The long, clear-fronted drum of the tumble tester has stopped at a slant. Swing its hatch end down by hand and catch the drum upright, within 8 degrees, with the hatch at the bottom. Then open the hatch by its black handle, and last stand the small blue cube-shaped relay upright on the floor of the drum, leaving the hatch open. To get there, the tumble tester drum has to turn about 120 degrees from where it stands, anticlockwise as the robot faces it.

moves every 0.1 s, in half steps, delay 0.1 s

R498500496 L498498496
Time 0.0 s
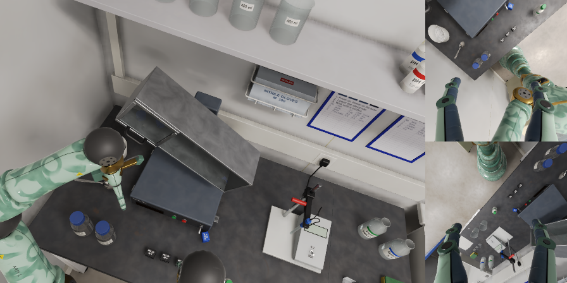C555 R516650267500600500454500589083t500451596i500549597e504639213 L472652317500600500546500411083t500550596i500451597e423640293

L500498497
L502502497501498496500
L508506499501496488500
L516510502499494482500e492504501
L522512504498492476500e488504499
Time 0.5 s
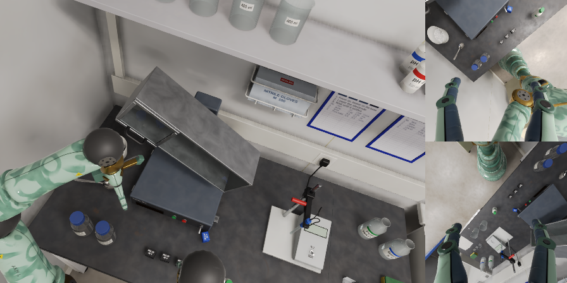C555 R516650267500600500454500589083t500451596i500549597e504639213 L474653317506600500548498412083t500550596i500451597e422641293

L528514506497490468500e483506499
L535516507495486461500e479510501
L539516508494482455500e476512502
L543512510491478450500e473514502
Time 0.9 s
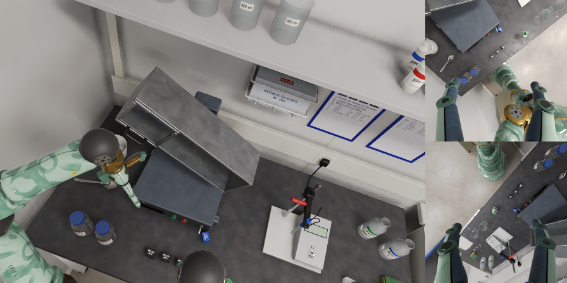C555 R516650267500600500454500589083t500451596i500549597e504639213 L481656319530595499553482417083t500550596i500451597e417643293

L544506512486474443500e469516504
L545502514482470438500e468518503
L541496519479468436500e468522503
L536490523475464435500e466524504
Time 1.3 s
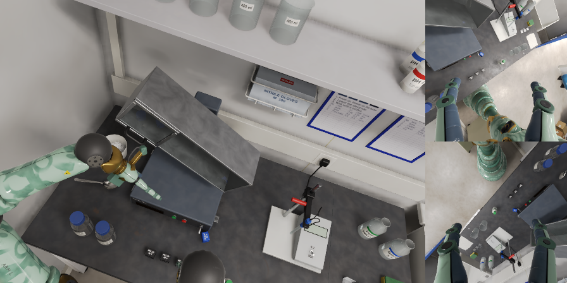C555 R516650267500600500454500589083t500451596i500549597e504639213 L492658323567574499554450432083t500550596i500451597e410647293

L528486526469460433500e466526504
L517484533466456433500e466528504
L505486539463454433500e468530505
L492488542462454435500e471530505
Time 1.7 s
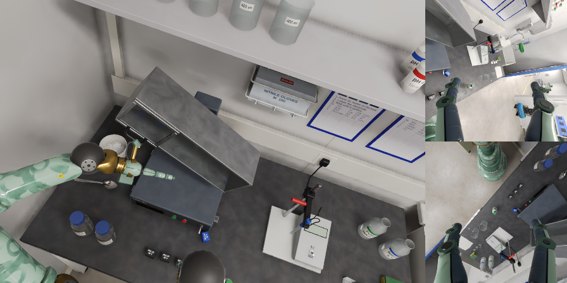C555 R516650267500600500454500589083t500450596i500549597e504639213 L497654330593534512536414463083t500550596i500451597e403653294

L482494546459454438500
L470502548461454442500
L464512546460454447500
L458520541461454452500
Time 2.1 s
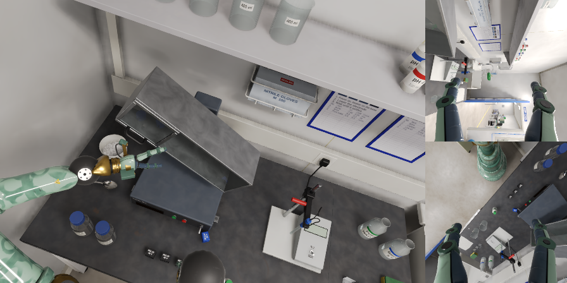C555 R516650267500600500454500589083t500450596i500549597e504639213 L493654342592499539500400498083t500550596i500451597e397659295

L455526536465456457500
L454530530470460464500
L458532525473464469500e487526510
L461530518477470474500e490524510
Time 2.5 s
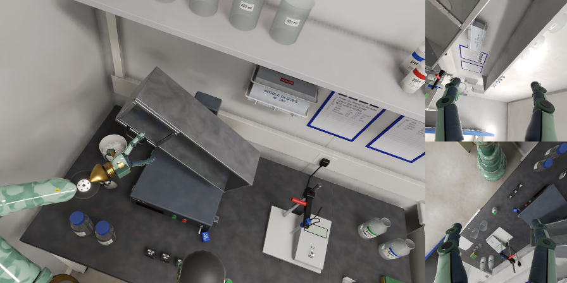C555 R516650267500600500454500589083t500450596i500549597e504639213 L483660350573488567468407518083t500550596i500451597e394664296

L466526511480474480500e492518507
L474522505485480486500
R499498494 L482516501490486490500
L490508500494492495500
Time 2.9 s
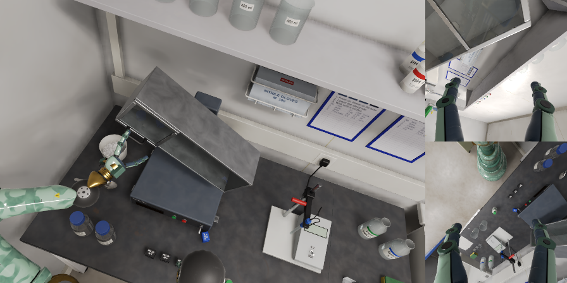C555 R516650267500600500454500589083t500450596i500549597e504639213 L476666353558489580452416523083t500550596i500451597e392667296

hold
hold
L498496496
hold
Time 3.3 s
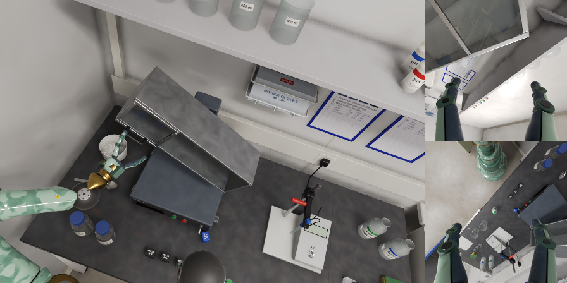C555 R516650266500600500454500589083t500450596i500549597e504639213 L476667354556490582450417524083t500550596i500451597e392667296

hold
L500494500
L502488507501496498500
L505480516502492497500
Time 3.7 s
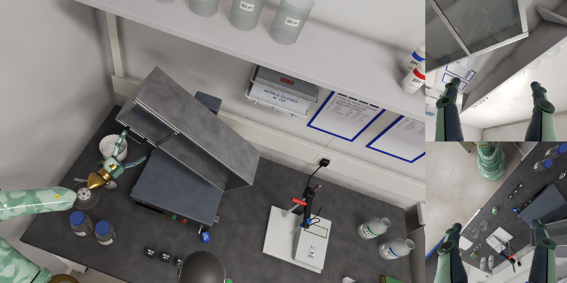C555 R516650266500600500454500589083t500450596i500549597e504639213 L476666354556489582450417524083t500550596i500451597e393666297

L508470526502488497500
L513462533501484496500e537472521
L519454538499482494500e547468524
L525452540499480492500e554472529
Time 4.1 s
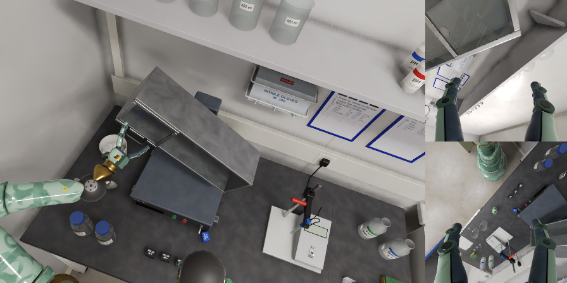C555 R516650267500600500454500589083t500450596i500549597e504639213 L478659361547487587446418518083t500550596i500451597e400661301

L529456541497480488500e559478535
L532462543492480484500e565482537
L534472544488478483500e568490540
L532484543484478482500e568498540
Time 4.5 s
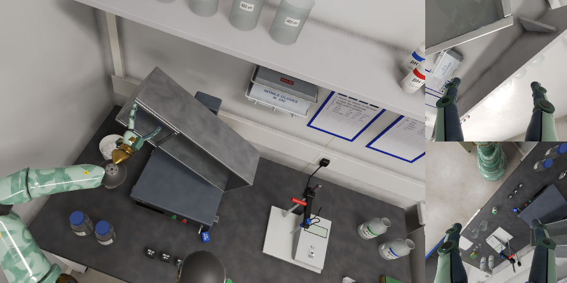C555 R516650267500600500454500589083t500450596i500549597e504639213 L485651371532488594436424512083t500550596i500451597e414657309

L529498541479478481500e566506539
L525510540476478482500e563512536
L519522538474480482500e558516533
L513528535475482483500e549520528
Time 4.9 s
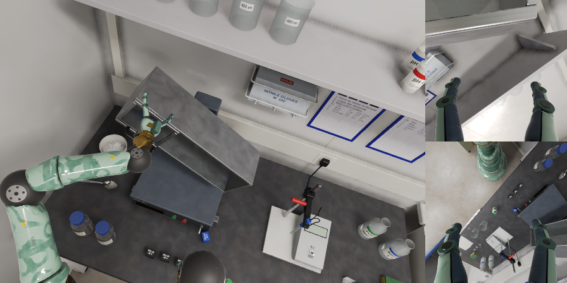C555 R516650267500600500454500589083t500450596i500549597e504639213 L491652381515500599424436512083t500550596i500451597e427659316

L507532531477482484500e543520523
L502534524477484487500e535520520
L501528516482488491500e526516515
L498520509486490495500e520512510
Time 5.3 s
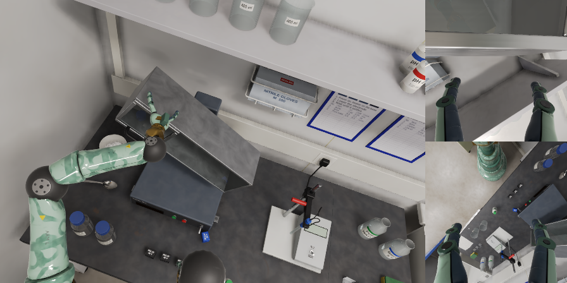C555 R516650267500600500454500589083t500450596i500549597e504639213 L492660388504517598416447513083t500550596i500451597e434663320

L498512503492494497500
hold
hold
hold
